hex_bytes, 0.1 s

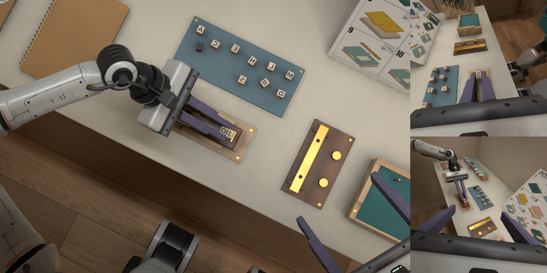R 221 1051 -20, -41 59 69, 86 1 51, 128. L 34 1241 118, 68 65 -34, -45 0 -90, 14. Base. Camera 1303, 0 100 8, 100 0 0

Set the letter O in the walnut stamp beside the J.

8008008008008008000007ED80480B800800800E96800800800
